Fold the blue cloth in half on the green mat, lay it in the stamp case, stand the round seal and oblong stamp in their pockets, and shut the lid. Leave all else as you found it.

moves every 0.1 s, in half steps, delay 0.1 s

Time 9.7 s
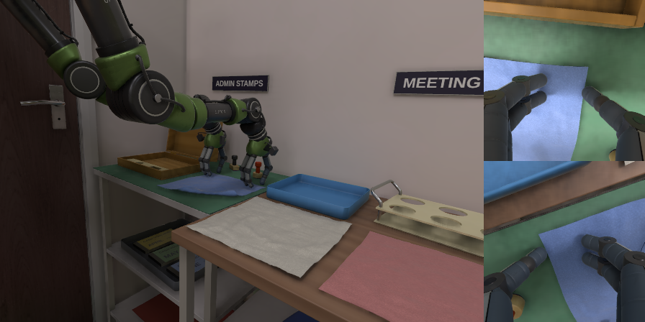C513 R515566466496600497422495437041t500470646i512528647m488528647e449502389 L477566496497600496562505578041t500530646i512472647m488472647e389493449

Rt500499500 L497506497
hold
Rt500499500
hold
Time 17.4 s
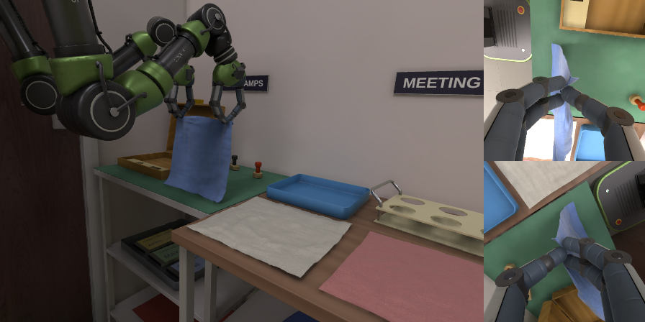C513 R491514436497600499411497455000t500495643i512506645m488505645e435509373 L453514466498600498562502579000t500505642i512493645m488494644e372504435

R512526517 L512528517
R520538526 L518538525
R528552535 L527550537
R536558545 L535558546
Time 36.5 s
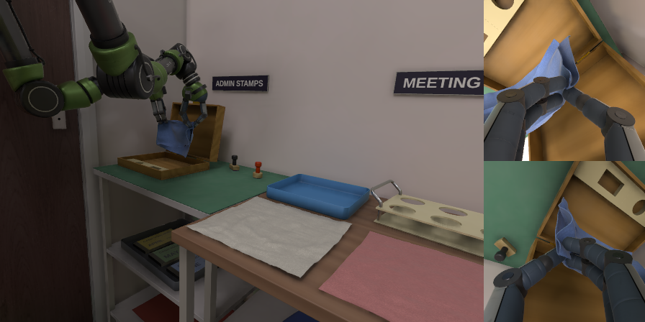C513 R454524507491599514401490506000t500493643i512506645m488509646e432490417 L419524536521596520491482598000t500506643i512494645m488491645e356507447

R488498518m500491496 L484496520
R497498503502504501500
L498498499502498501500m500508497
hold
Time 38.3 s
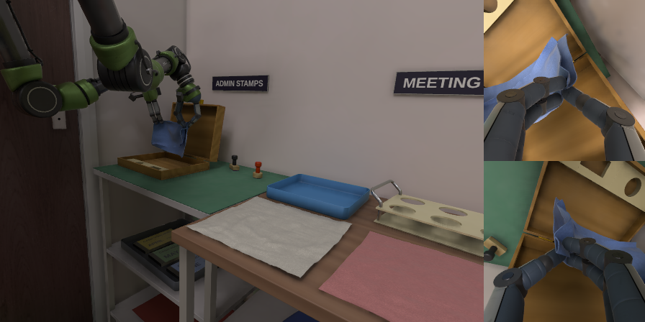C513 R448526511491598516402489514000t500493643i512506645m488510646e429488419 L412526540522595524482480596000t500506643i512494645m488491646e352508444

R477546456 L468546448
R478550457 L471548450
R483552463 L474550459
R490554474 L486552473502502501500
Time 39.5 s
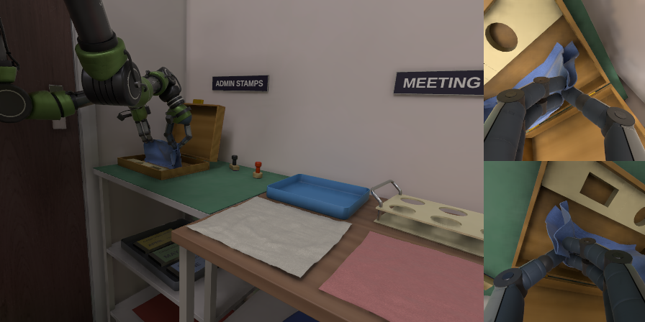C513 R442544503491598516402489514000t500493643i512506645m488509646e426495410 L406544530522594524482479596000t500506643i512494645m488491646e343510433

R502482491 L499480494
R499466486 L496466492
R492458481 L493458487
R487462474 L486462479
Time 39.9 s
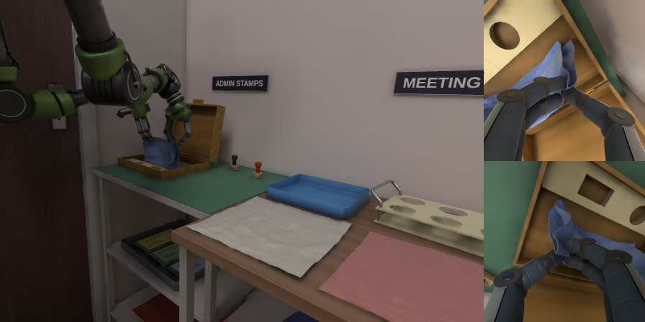C513 R441541502491598517402489514000t500493643i512506645m488509646e426495410 L405541530522594524482479596000t500506643i512494645m488491646e343510433

R482476468 L481474472
R482490468 L480488471
R485502470 L483500473
R494514479 L489514481
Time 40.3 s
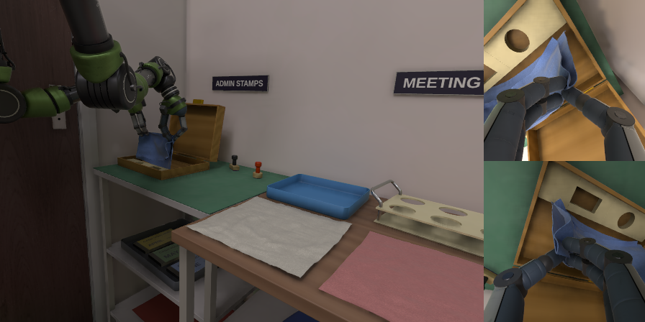C513 R438537498491598517402489514000t500493643i512506645m488509646e425497407 L402537526522594524482479596000t500506643i512494645m488491646e341511430

R500526490 L496526492
R509538502 L505538504
R517550511 L513546513
R523554519 L521552522
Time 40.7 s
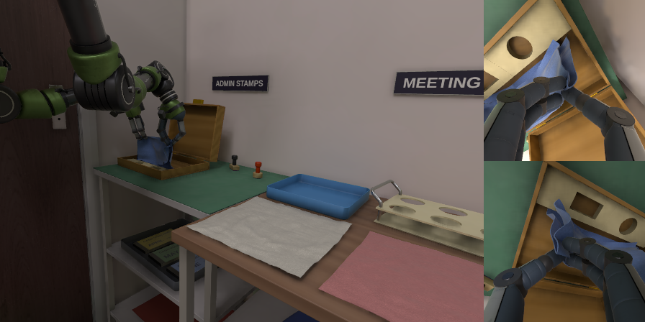C513 R438541497491598516402489514000t500493643i512506645m488509646e425498405 L402542525522594524483479596000t500506643i512494645m488491646e340511428

R528554523 L526552529
R530552527 L530550532
R531550528 L532548534
R531546528 L532544536
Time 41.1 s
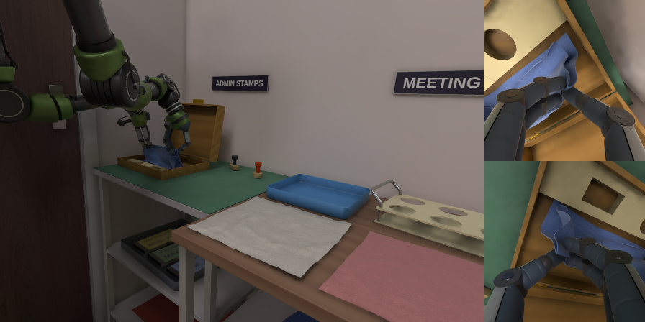C513 R442551502491598516402489514000t500493643i512506645m488509646e426496408 L406551531522595524483479596000t500506643i512494645m488491646e343510432

R530542527 L532542536
R530538527 L531536535
R528532525503500500500 L530530532
R523524519 L524522525
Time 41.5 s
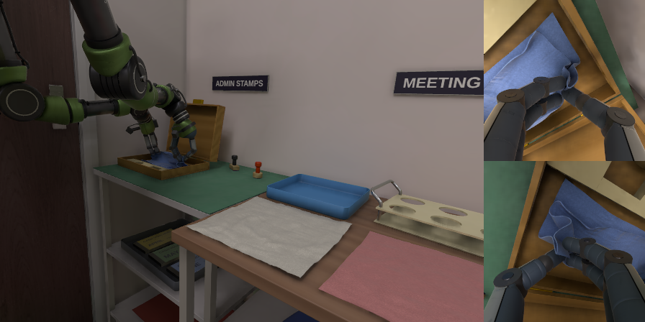C513 R446558508491598516402489514000t500493643i512506645m488509646e428492415 L412559537522595524483480596000t500506643i512494645m488491646e348510438

R518518509 L517516517
R513508503
R508504496 L504502501
hold
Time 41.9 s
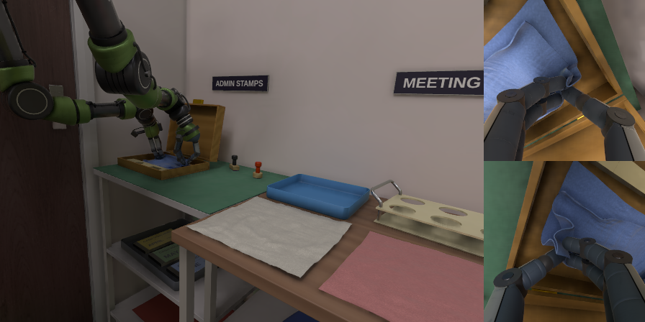C513 R449561511491598517402489514000t500493643i512506645m488509646e429488419 L414561541522595524483479596000t500506643i512494645m488491646e351509442

hold
R505500497t500505498i500496498m500493497 L503498500t500495498i500504498m500506497
R507500498t500497500i500503500m500500498 L503496503t500503500i500496500m500499499
R510498498t500488502i500512501m500509500 L505496504t500512502i500488501m500491500
R511498499t500485503i500514502m500511501 L505496504t500515503i500486502m500488501
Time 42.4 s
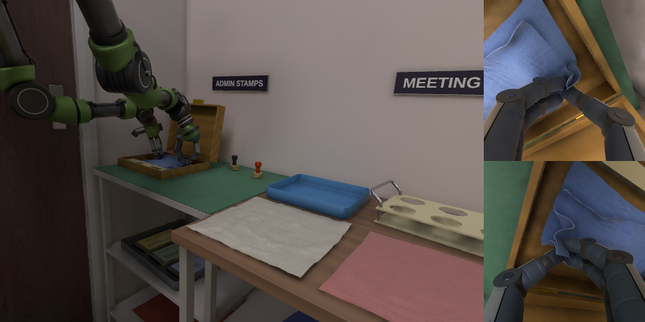C513 R449561511492598517402489514000t500492643i512508645m488510646e430488419 L415561541522594524483479596000t500508643i512492645m488490645e351509443

R507496501t500487503i500512502m500511502 L506496502t500513503i500488502
R506494502t500493501m500506501 L503494503t500507501
R504488501 L502488501
R504480498i500501500 L501480498i500499500
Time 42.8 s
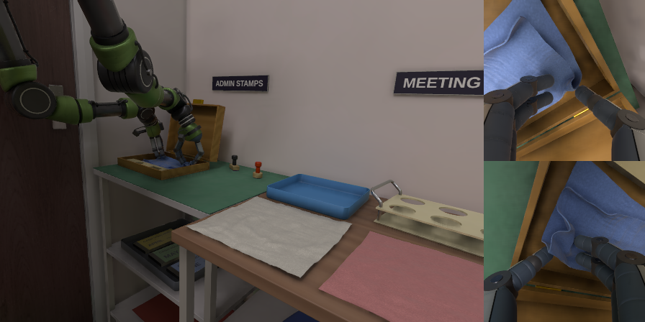C513 R451561512491598517402489514026t500478646i512521647m488521647e430487420 L415561542522595524483479596025t500522646i512479647m488479646e352508444

R503466497 L501466498
R501454496 L501454498
R501446496 L500444500
R501446496 L500444500
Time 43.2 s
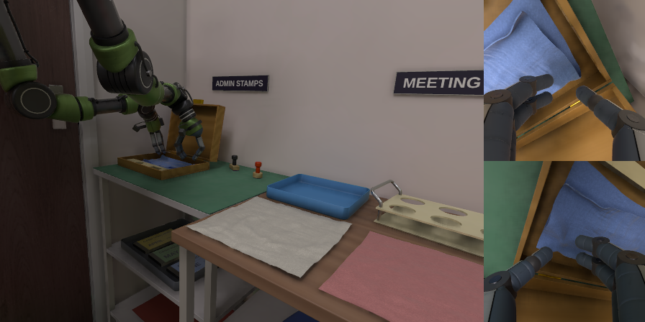C513 R451555512491598517402489514027t500478645i512521647m488521647e430488419 L415555543522594524483479596026t500522645i512479647m488479646e352508444

R503454497 L500454500
R503468497 L498466499
R501482498 L501480498
R500492497
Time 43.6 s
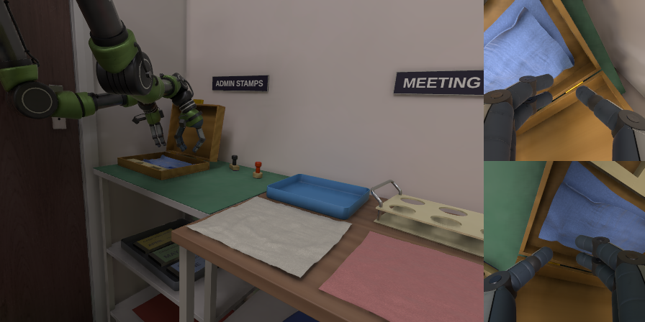C513 R451547512491598517402489514027t500478645i512521647m488521647e430489418 L415547543522594524483479596026t500522645i512479647m488479646e353508445

hold
L500498497
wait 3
R503498497 L503498497
hold
hold
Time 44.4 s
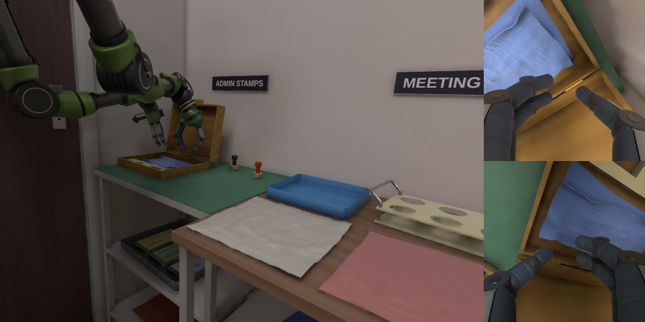C513 R451547512491598517402489514027t500478645i512521647m488521647e430489418 L415547543522595524483479596026t500522645i512479647m488479646e353508445

hold
R501502496498494499500 L491498482t500504500i500496500m500495500
R499504494498488496500 L481498464t500505500i500495500
R495510493496478492500 L464498437
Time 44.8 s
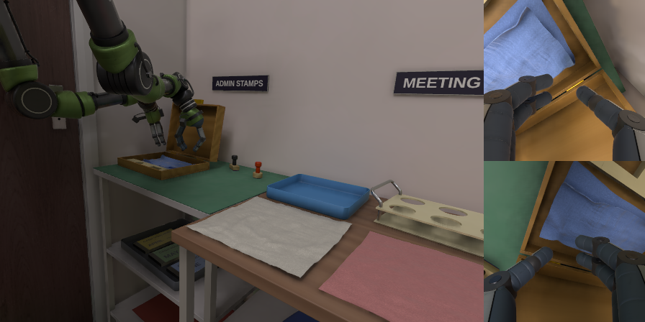C513 R452547512491598516401489513027t500478645i512521647m488521647e431489418 L415547542522595524483479596030t500524645i512477647m488477646e353508444

R492514491496470489500 L451498414
R492518491494462488500 L440500400
R491520492493460487500 L438500396
R491524492493460487500 L441502401
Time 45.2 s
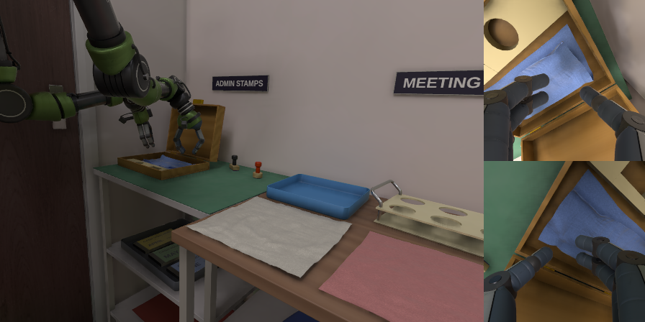C513 R451550511495599512400496494027t500478645i512521647m488521647e429490417 L406547527522594524483479596036t500527645i512474647m488474646e344510433

R493528492493460487500 L446504408
R493530492493458487500 L451508417
R493530492494458485500 L453510421
R492532491496460486500 L455510425
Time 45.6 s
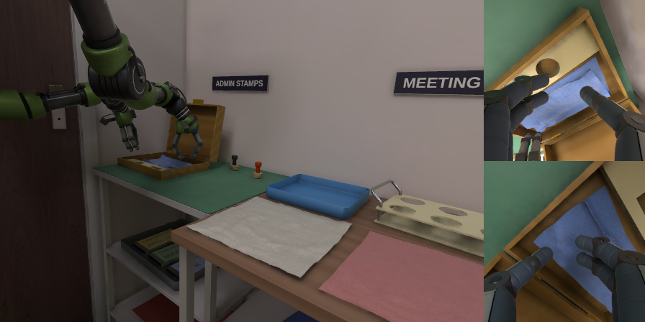C513 R449555510501600507405503469027t500478645i512521647m488521647e428492415 L397548511522594524483479596036t500527645i512474647m488474646e331510419

R493532492496464489500 L457510426
R495532493496472492500 L460510429
R498532496498482493500 L464512437
R498526496 L471512450
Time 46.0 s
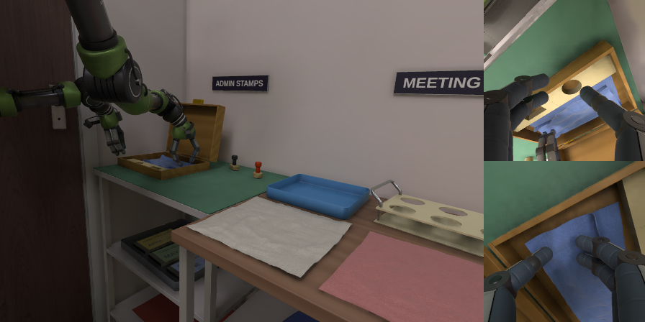C513 R448561509507600505414508450027t500478645i512521647m488521647e427494412 L389550499522594524483479596036t500527645i512474647m488474646e320507408

R500518497 L479510465
R498510499 L488504480
hold
hold
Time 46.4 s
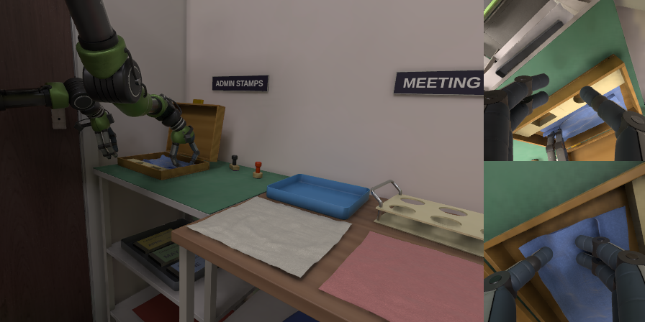C513 R448564509508600505415509448026t500478645i512521646m488521647e426494412 L386551493522594524483479596036t500527645i512474647m488474646e313504404

R501500498
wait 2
R500500497500500500500
hold
R497500495
R493500492
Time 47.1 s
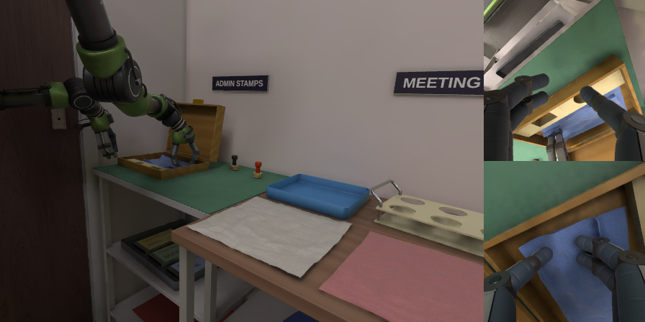C513 R448564509508600504415509448026t500478645i512521646m488521647e426494412 L386551493522595524483479596036t500527645i512474647m488474646e313504404

R490500490
R489500488m500501500
R489500488
R492500491i500502501
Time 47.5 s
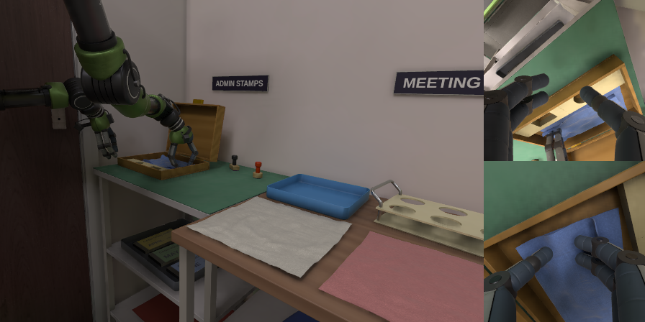C513 R447564507508600504415509448025t500478645i512520646m488520646e426495411 L386551493522595524483479596036t500527645i512474647m488474646e313504404

Rm500502500
hold
Rm500502500
Ri500503501
hold
R497500495
R492500491i500504501
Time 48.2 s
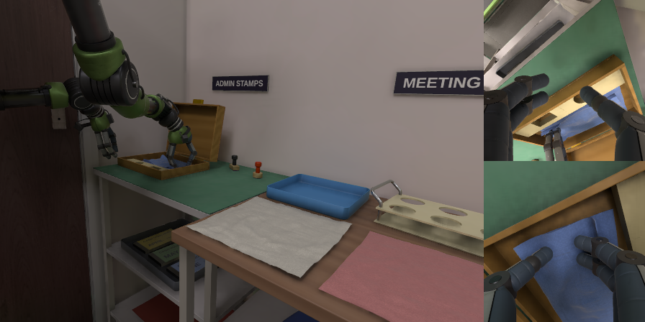C513 R446564507508600504415509448026t500478645i512520646m488521646e425495410 L386551493522595524483479596036t500527645i512474647m488474646e313504404

R487500487m500501501
R486500486
R487500487
Ri500504501
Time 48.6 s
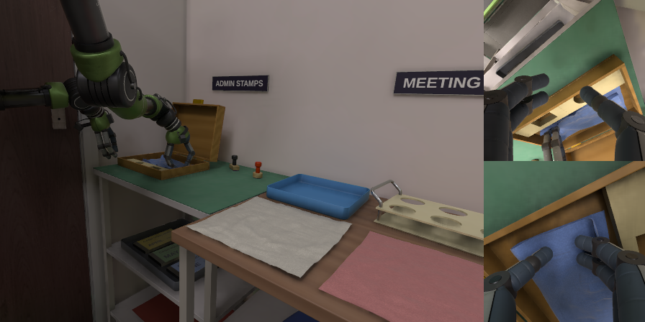C513 R444564505508600504415509448026t500478645i512521646m488521647e425496408 L386551493522595524483479596036t500527645i512474647m488474646e313504404

hold
hold
R498492499 L493504489501500498500
R498482499 L482510481
R500464497 L468520466
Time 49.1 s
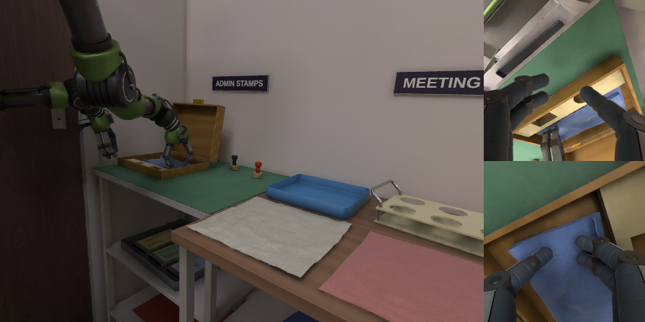C513 R443564504508600504415509448027t500478645i512522647m488521647e424497407 L385552493522594524483479596036t500527645i512474647m488474646e313504403

R503448497i500499500m500499500 L457530455
R515434497i500497499 L449542446498500506500
R532428495499498502500t500495500i500502499m500504499 L441552442494500511500
R556432491497498503500 L437562441491500518500
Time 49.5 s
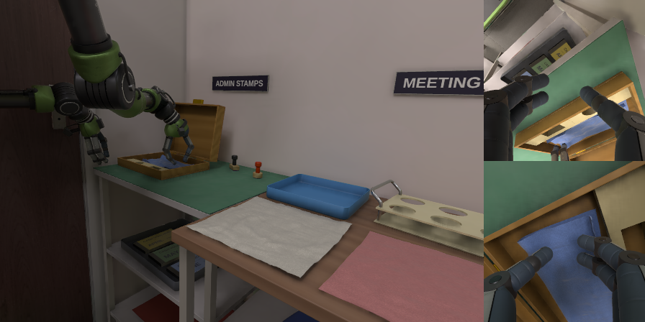C513 R444556504508600505415509448028t500478645i512523647m488521647e425497406 L379557486522595524483479596036t500527645i512474647m488474646e306500398

R578440489497498503500m500504500 L434572444489500520500
R600450488498496506500 L440584447
R613454488498496506500 L449594451
R619458486498496506500 L466596460503500493500
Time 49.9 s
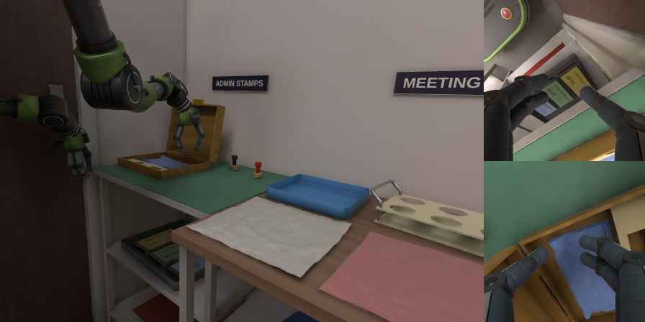C513 R456546503505600503416506447036t500473645i512526646m488526647e430497406 L367569476512597519485483597036t500527645i512474647m488474646e300496394

R621458484496496505500 L480590468509500486500
R621458484496496505500 L492570478509500482500
R621458484496496505500 L499548486509500486500
R621460484496496505500 L501526493505500491500
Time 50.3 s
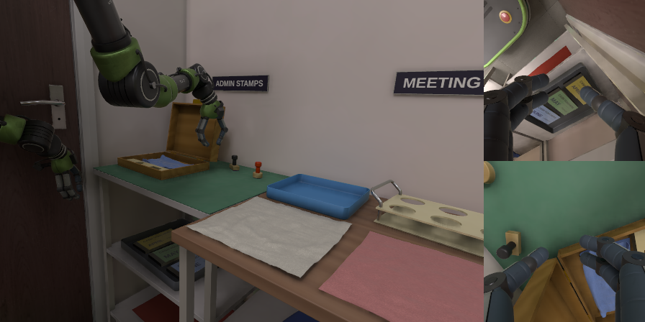C513 R477538501502600501417502444036t500473645i512526646m488526647e439495408 L363585470518596522483481597036t500527645i512474647m488474646e296494394

R622460486496496505500
R621458487499496504500
R618460485499496504500
R607464486497496503500
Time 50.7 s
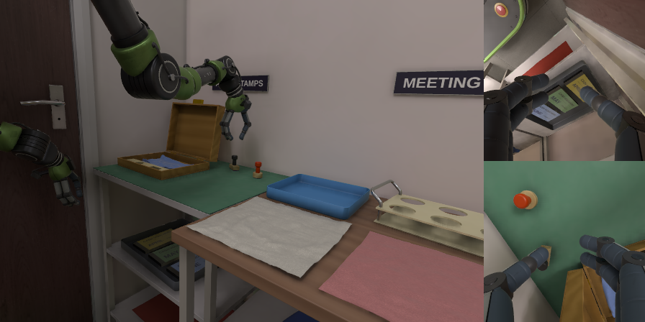C513 R499531499498600499418498442036t500473645i512526646m488526647e449490412 L363589470522595524483479596036t500527645i512474647m488474646e296494394

R590468488497496503500
R566476492
R545482492499498502500
R524490496
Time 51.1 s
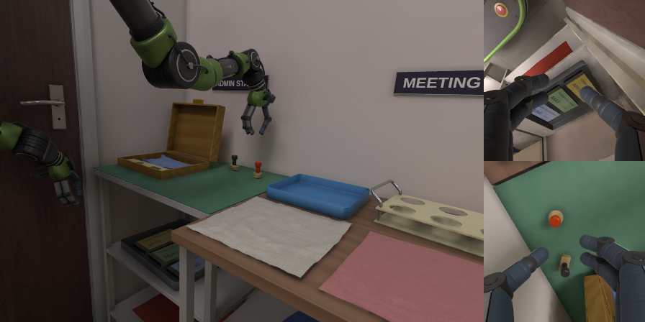C513 R516526497496600497420495441036t500473645i512526646m488526647e459483415 L363589470522595524483479596036t500527645i512474647m488474646e296494394

R508494496
hold
hold
hold
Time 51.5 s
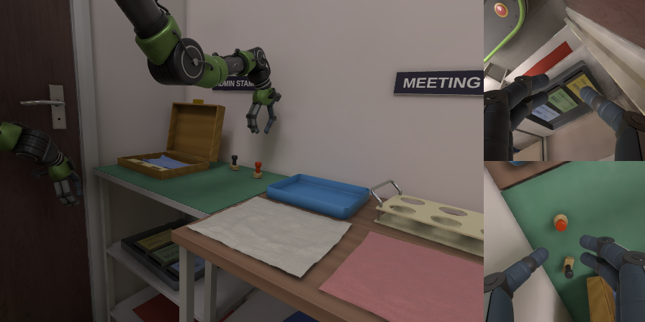C513 R519525497496600497420495440036t500473645i512526646m488526647e461482416 L363589470522595524483479596036t500527645i512474647m488474646e296494394

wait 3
R498498499
hold
hold
R498504499 L500504497
R498514499e502514501 L500514497e500516500
R498532499e502532501 L500532497e500534500
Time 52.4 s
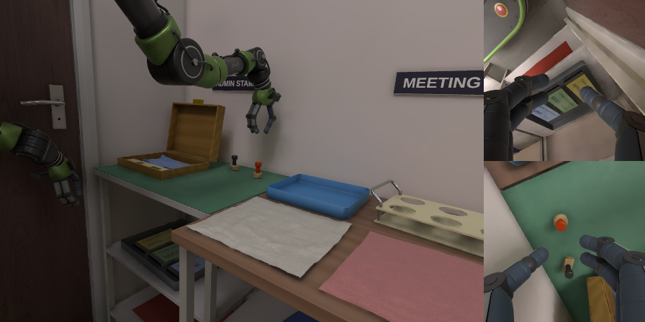C513 R518525497496600497420495440036t500473645i512526646m488526647e461482416 L363589470522595524483479596036t500527645i512474647m488474646e296494394

R498548499e502548501 L500548500e503550500
R501560498e500552500 L500562500e503556503
R501560498e500552500 L500560500e503556503
R500556497e500552500 L500556497e502554501
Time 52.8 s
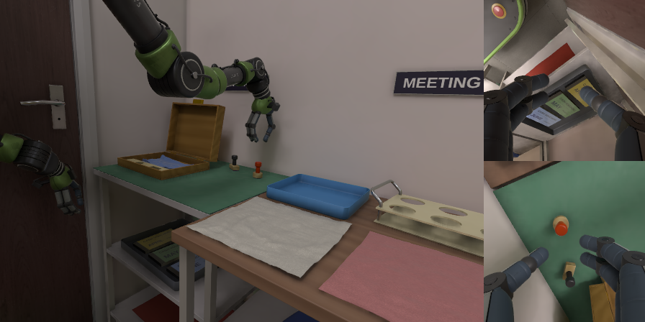C513 R518534497496600497420495440036t500473645i512526646m488526647e461489416 L363598470522595524483479596036t500527645i512474647m488474646e296501395

R498550499e500552500 L500550497e500552500
R498550499e500552500 L500552497e500552500
R498544499e502550501 L498546499e498550499
R500532497e502544501 L498534499e497542495
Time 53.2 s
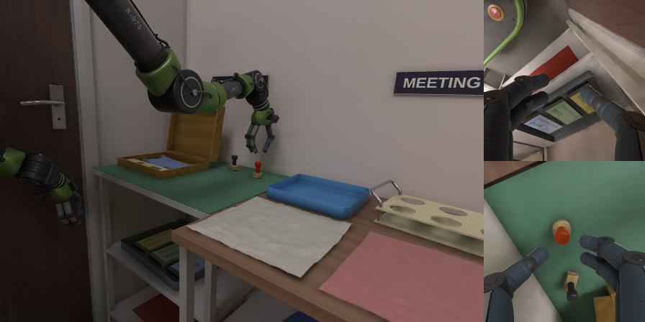C513 R518544497496600497420495440036t500473645i512526646m488526647e461498416 L363608470522595524483479596036t500527645i512474647m488474646e296511395

hold
hold
hold
hold
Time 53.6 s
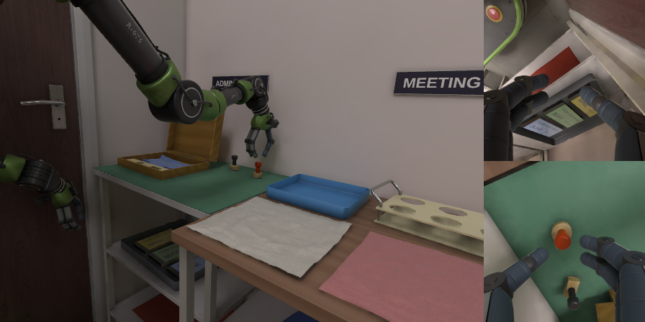C513 R519547497496600497420495440036t500473645i512526646m488526647e461504416 L363611470522595524483479596036t500527645i512474647m488474646e296516394

hold
R498510499
R497522500
R496538499
R496548499
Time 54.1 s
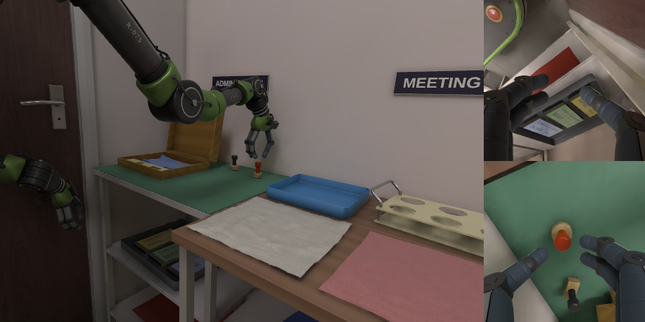C513 R518548497496600497420495440036t500473645i512526646m488526647e461504416 L363611470522595524483479596036t500527645i512474647m488474646e296516394

R498552499
R498548499
R498536499
R498524499
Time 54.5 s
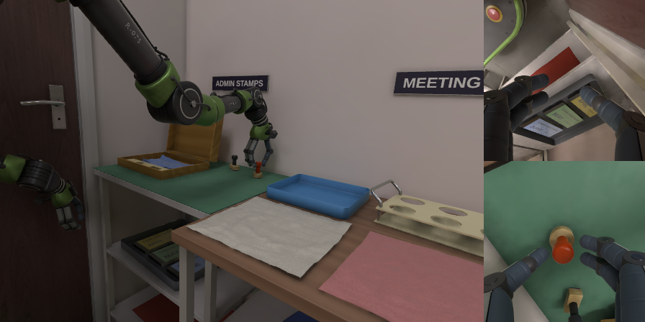C513 R518557497496600497420495440036t500473645i512526646m488526647e461505415 L363611470522595524483479596036t500527645i512474647m488474646e296516394

R500512497
hold
R500500497
hold
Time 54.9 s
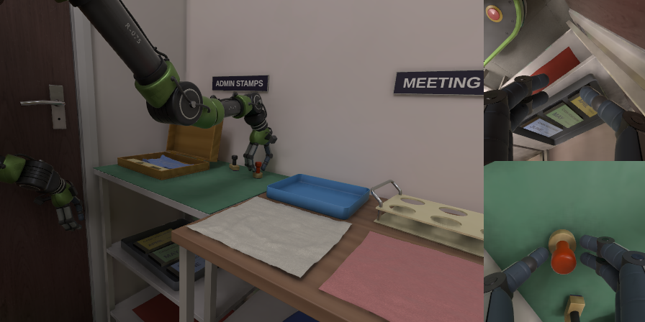C513 R518561497496600497420495440036t500473645i512526646m488526647e460505415 L363611470522595524483479596036t500527645i512474647m488474646e296516394

hold
R498498499500502500500t500505500i500495500m500495500
hold
Rm500494500
Rt500505500i500495500m500494500
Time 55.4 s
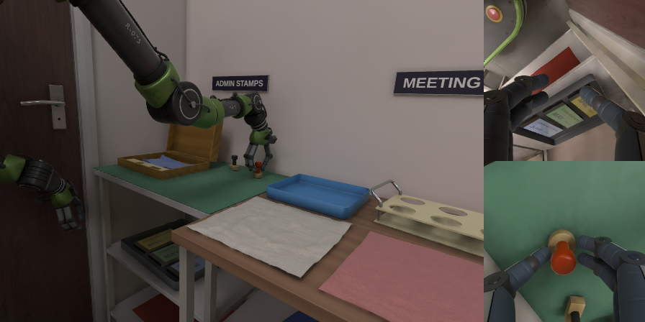C513 R518561497496600497420495441029t500477645i512522646m488522647e460505415 L363611470522595524483479596036t500527645i512474647m488474646e296516394

Rt500505500i500496500m500494500
Ri500496500m500494500
Rt500505500i500495500m500494500
Rt500505500m500494500
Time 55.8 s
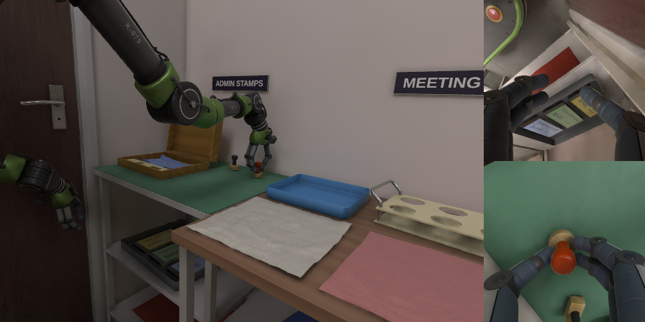C513 R518561497496600497419495441018t500481645i512518646m488516647e460505415 L363611470522595524483479596036t500527645i512474647m488474646e296516394

Ri500495500m500494500
Rt500505500i500495500m500494500
Rt500505500i500495500m500494499
Rt500499500i500495500m500499499
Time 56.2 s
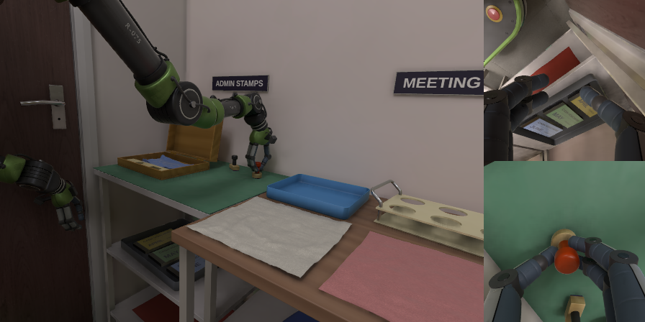C513 R518561497496600497419495441009t500486646i512513647m488510647e460505415 L363611470522595524483479596036t500527645i512474647m488474646e296516394

Rt500504498i500497499m500495498
Rt500512495i500493497m500490496
Rt500518491i500489494m500486494
Rt500514494i500491496m500489496
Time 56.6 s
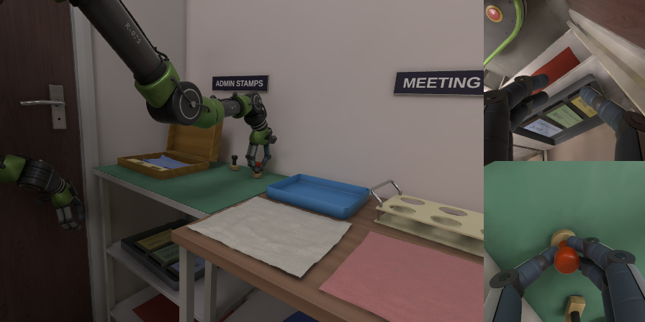C513 R518561497496600497419495441006t500487645i512511647m488509647e460505415 L363611470522595524483479596036t500527645i512474647m488474646e296516394

R500494497m500489495
R500484497i500490496
R494468498
R486454501
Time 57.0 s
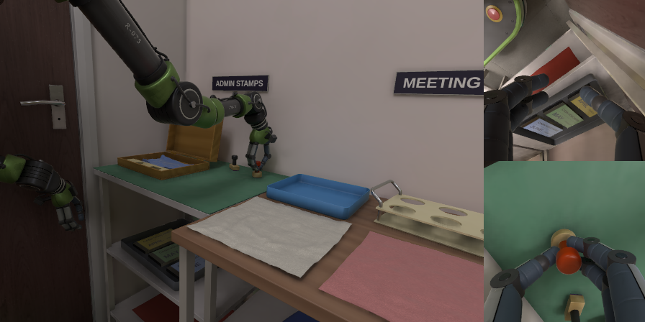C513 R518559497496600497419495441005t500488645i512511646m488509647e460505415 L363611470522595524483479596036t500527645i512474647m488474646e296516394

R465448502
R441450506
R413462509
R390476512
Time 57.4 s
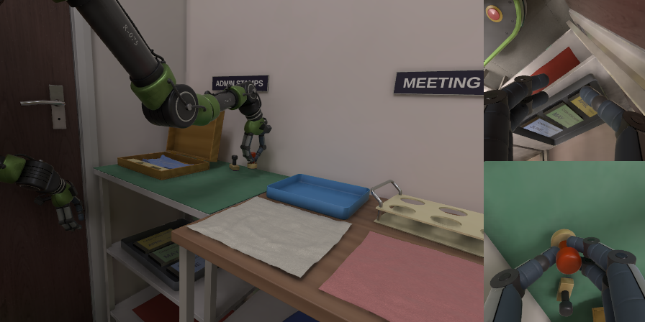C513 R511551498496600497420495441005t500488645i512511646m488509647e458506415 L363611470522595524483479596036t500527645i512474647m488474646e296516394

R375488512500500500500
R366494513
R363496513i500489496m500488495
R363496513
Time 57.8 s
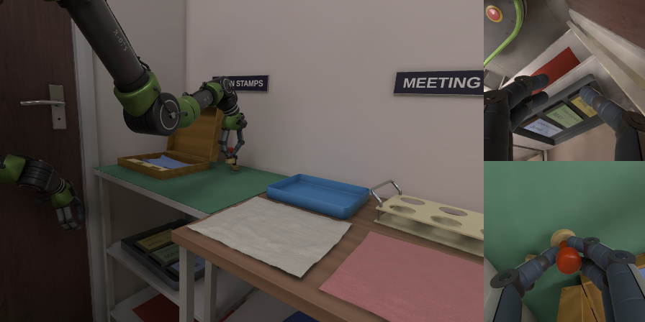C513 R489549500496600497419495441005t500488645i512511646m488508647e448512413 L363611470522595524483479596036t500527645i512474647m488474646e296516394

R364496516i500489495
R365496514
R365496514
R365496514
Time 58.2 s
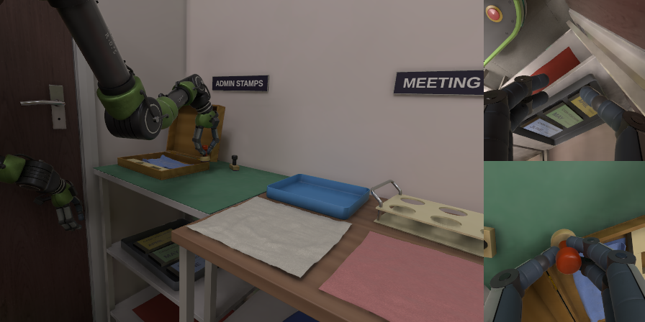C513 R465548503496600497419495441005t500488645i512511646m488508647e437514413 L363611470522595524483479596036t500527645i512474647m488474646e296516394

R365496514
R365496514
R365496514
R366496513
